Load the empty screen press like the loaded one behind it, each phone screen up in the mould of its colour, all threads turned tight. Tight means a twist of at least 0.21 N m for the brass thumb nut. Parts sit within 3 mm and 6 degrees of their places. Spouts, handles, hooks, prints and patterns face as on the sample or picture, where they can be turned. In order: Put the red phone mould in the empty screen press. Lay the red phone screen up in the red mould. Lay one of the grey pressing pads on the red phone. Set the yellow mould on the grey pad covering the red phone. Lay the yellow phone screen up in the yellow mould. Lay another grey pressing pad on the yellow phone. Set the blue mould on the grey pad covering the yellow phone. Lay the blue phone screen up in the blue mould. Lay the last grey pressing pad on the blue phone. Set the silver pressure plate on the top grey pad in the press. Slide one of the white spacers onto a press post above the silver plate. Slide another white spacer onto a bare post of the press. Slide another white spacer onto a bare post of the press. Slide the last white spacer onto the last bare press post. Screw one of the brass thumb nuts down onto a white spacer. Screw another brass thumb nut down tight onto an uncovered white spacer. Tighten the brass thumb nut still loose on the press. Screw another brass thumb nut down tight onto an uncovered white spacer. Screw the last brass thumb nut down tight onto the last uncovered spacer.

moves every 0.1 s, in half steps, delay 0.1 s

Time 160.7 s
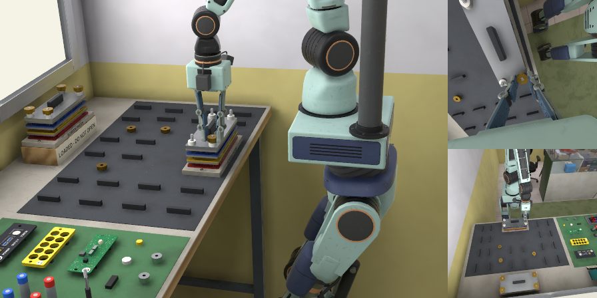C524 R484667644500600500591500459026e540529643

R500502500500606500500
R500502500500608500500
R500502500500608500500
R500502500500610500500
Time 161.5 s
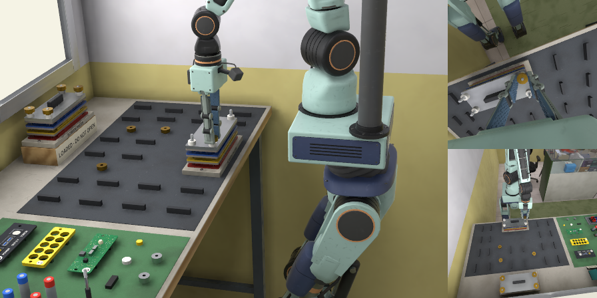C524 R484667644500600500454500411026e540529642

R500500500500608500500
R500500500500608500500
R500500500500608500500
R500500500500608500500
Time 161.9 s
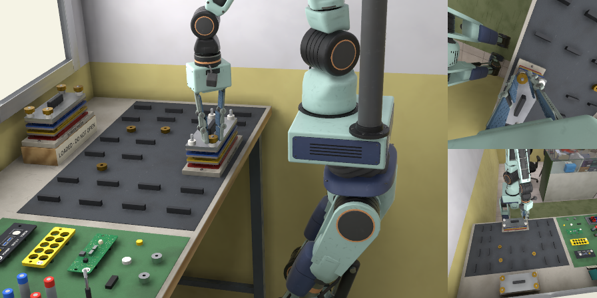C524 R484667644500600500404500472026e540529641

R500500500498606501500e503500489
R500500500498606501500
R500500500500602500500
R500500500500580500500
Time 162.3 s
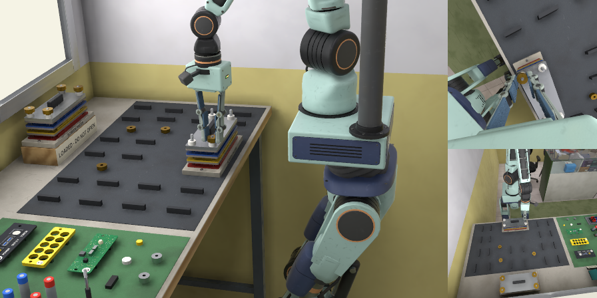C524 R484667644500600499413500550025e540530640

R500500500500554500500
R500500500500528500500
hold
hold
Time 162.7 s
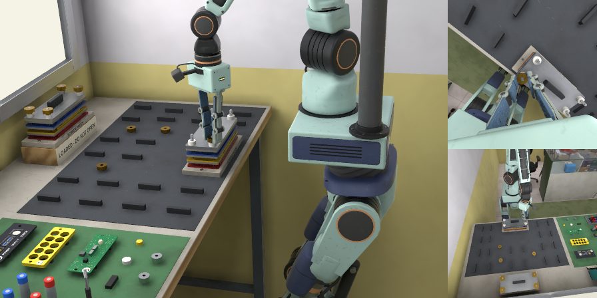C524 R485667644500600500436500577025e540530639

R500500500500500500512
hold
hold
hold
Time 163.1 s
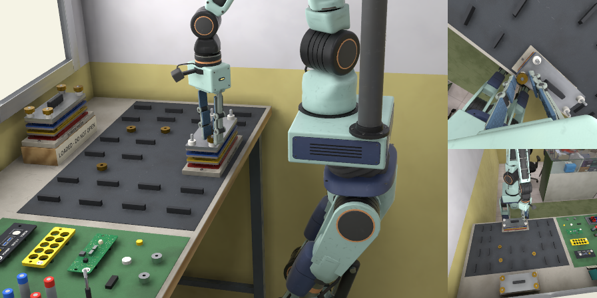C524 R485667644500600500436500577037e540530639

hold
hold
R500478500500494500500
R498454501500482500500
R494428509500454500500
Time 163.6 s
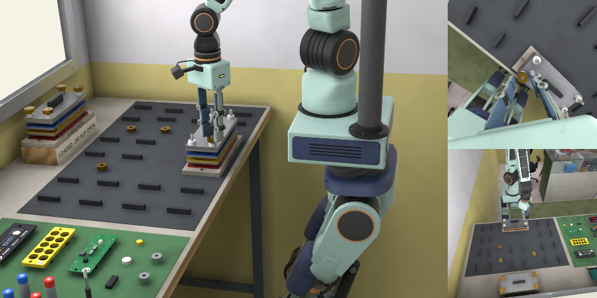C524 R484664644500600500433500574037e542529641

R484418519502428499500
R466434540502412499500
R451464558502408499500
R445496564502408499500
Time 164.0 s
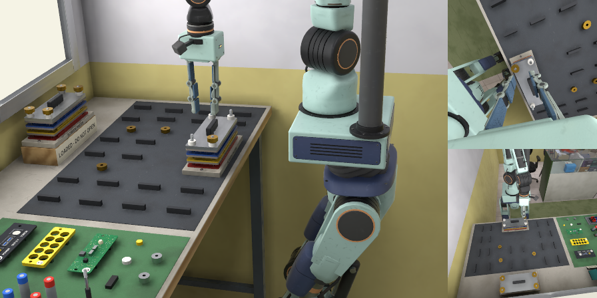C524 R479649650500600500404500528037e552528649

R448516560500410500500
R451526558500410500500
R451530558502408499500
R451532558503406501500
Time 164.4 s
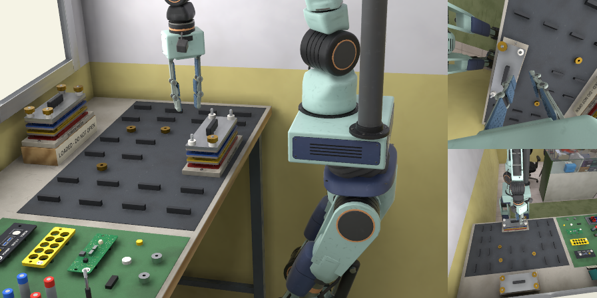C524 R468653663500600499408500462037e537530641

R451534561501400502500
R449532562501396502500
R447532563501394502500
R446534561500394500500
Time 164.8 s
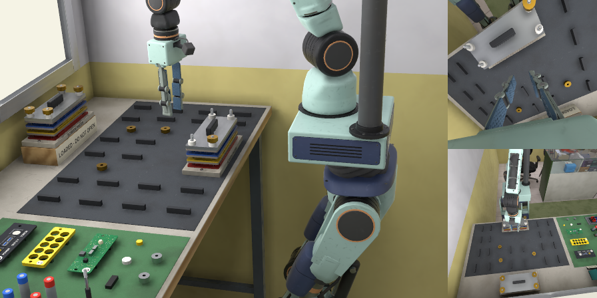C524 R457660677500600500460500408037e520536642

R447534563500398500500
R446534566501396502500
R445534567501396502500
R440536570501394502500
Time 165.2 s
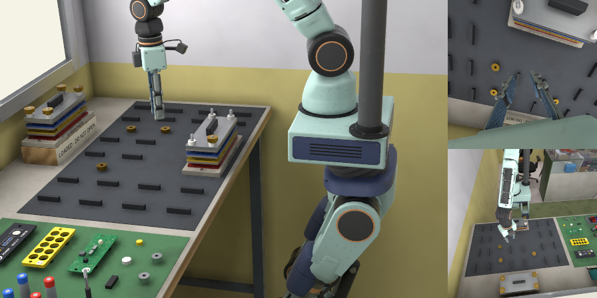C524 R445668691501600500537500407037e506544653

R438538571501398502500
R437538574501404502500
R442536571501420502500
R447534563501440502500e465560550
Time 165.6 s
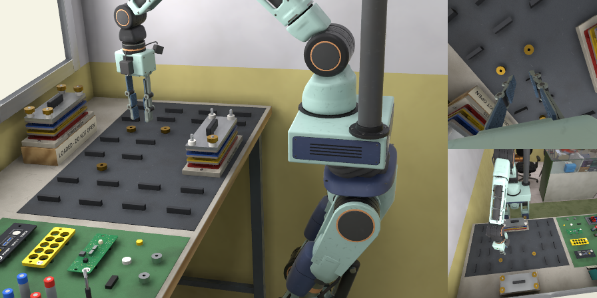C524 R433675704501600500586499448037e496556668

R460526546501468502500e472548531
R471516529e481534519
R484508517e491518508
R490504511e493510504
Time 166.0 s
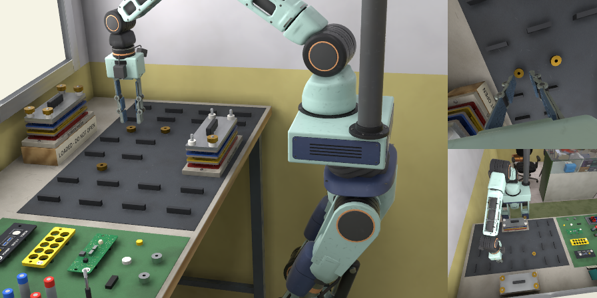C524 R423681716501600500597499475037e489567677

R494502506
R498502504
hold
hold
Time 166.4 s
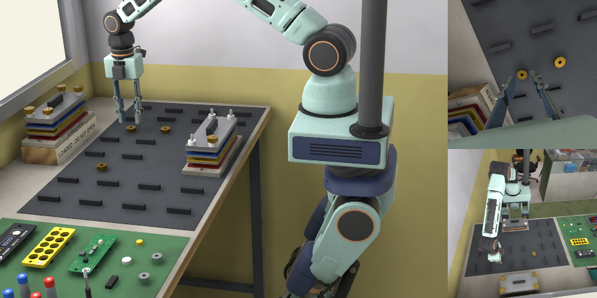C524 R422682717500600500597500474037e488569678

hold
R500514500
R498528501
R498530501
R498522501
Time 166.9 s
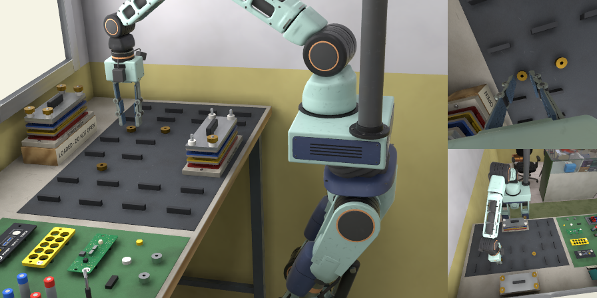C524 R422685717500600500597500474037e488570678

R501516502
R501510502
hold
hold
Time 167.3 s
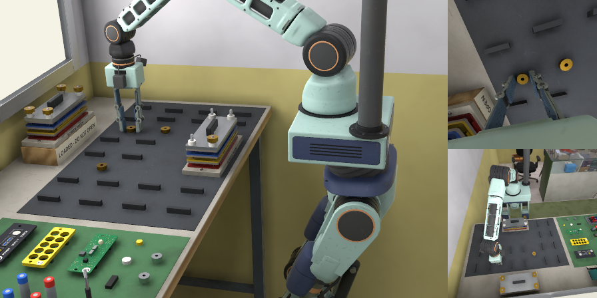C524 R422688717500600500597500474037e487572679

R500500500500500500479
hold
hold
hold
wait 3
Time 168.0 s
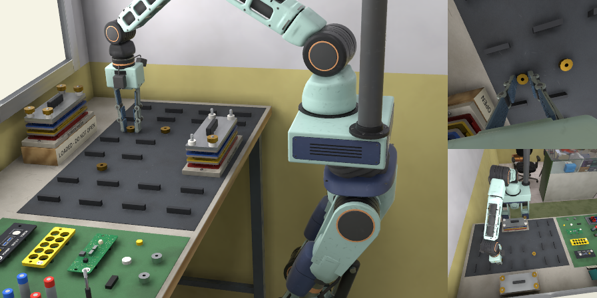C524 R422689717500600500597500474027e487572679

hold
hold
hold
R500480500
R502456499
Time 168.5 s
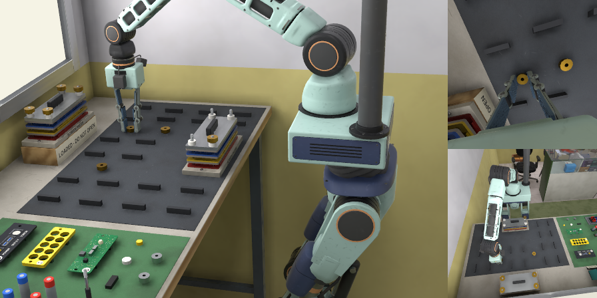C524 R422688717500600500597500474027e487572679

R511430495
R524420490
R550434479
R578454466
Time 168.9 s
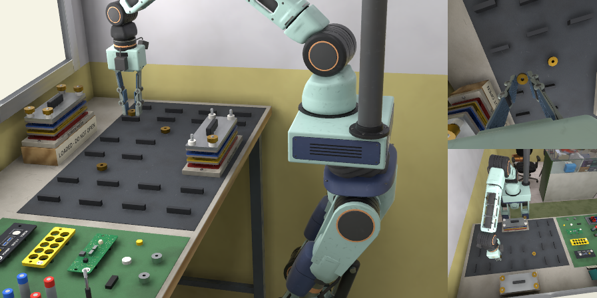C524 R426673716499600501597501474027e492563677

R591470461
R591476461
R591480461e561446465
R591480461e561450465
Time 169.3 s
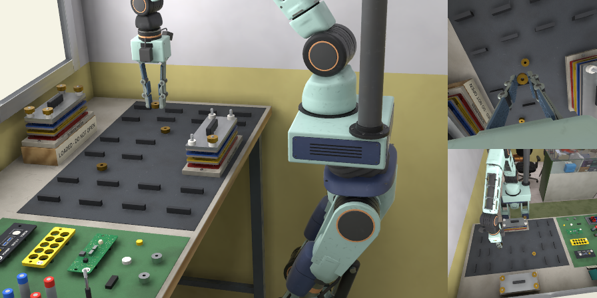C524 R446667707499600501597501474027e506548670

R591478458e567454468
R595478460e572456468
R591480461
R586482461
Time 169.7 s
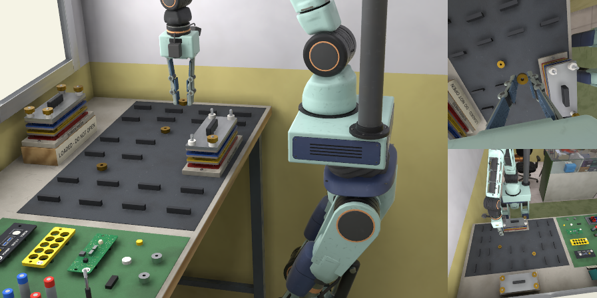C524 R466662698499600501597501474027e521537662

R574488468
R561496474
R539504483
R521508492
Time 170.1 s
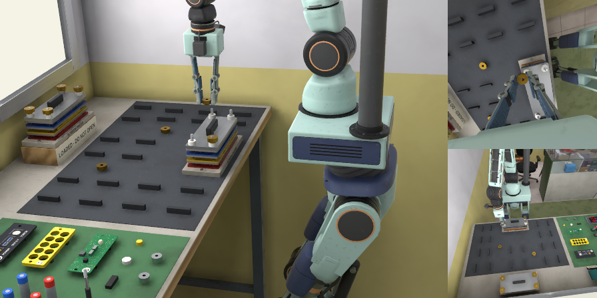C524 R481660692499600501597501474027e535531657

hold
hold
hold
R500508500
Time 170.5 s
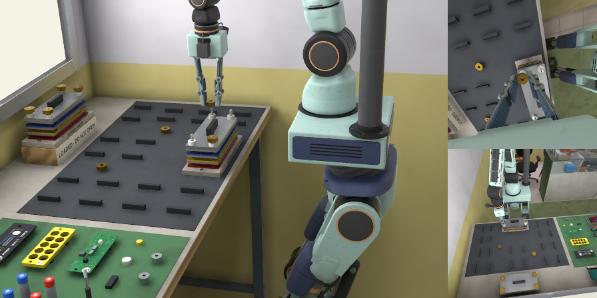C524 R483661691500600500597500474027e537531656

R500516500
R500520500
R500520500
R500518500
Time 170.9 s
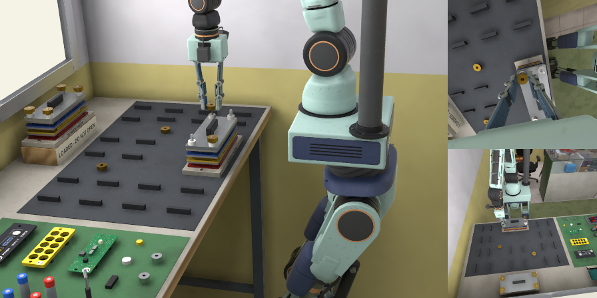C524 R483665691500600500597500474027e534531657

R500514500
R500508500
hold
hold
R497502499498532501500
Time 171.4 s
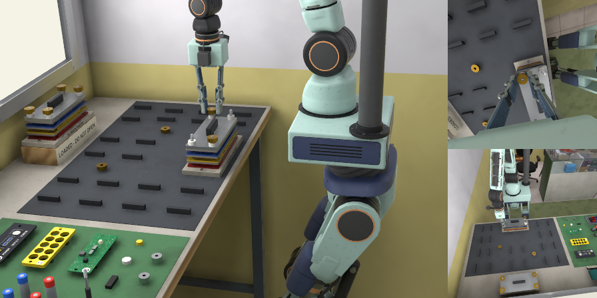C524 R483667691500600500597500474027e532532658

R497502499498566501500
R497502499500590500500
R497502499500604500500
R497502499500608500500
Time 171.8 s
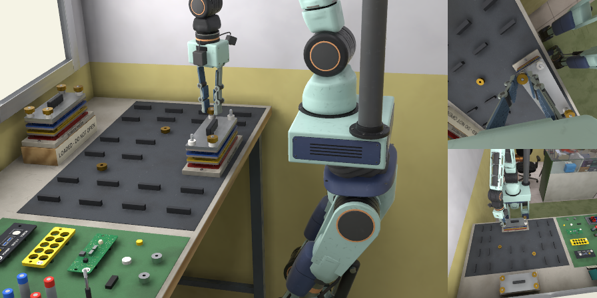C524 R483667691500600500578500437027e532532657

R498502501501612502500
R498502501501610502500
R498502501500612500500
R497502502500612500500
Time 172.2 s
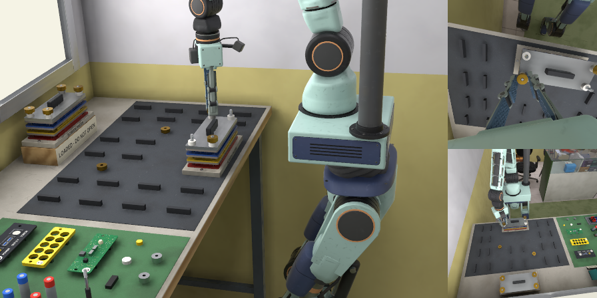C524 R483667691500600500507500400027e531532655

R497502502500612500500
R497502502501612502500
R497502502501614502500e488502481
R497502502501612502500
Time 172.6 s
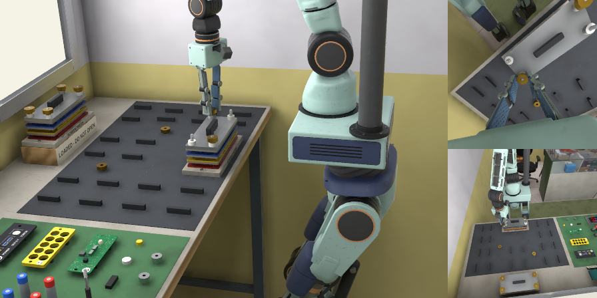C524 R483667691500600500431500428027e529532653

R498502501500610500500
R499502503500612500500
R499502503501610502500
R499502503501612502500
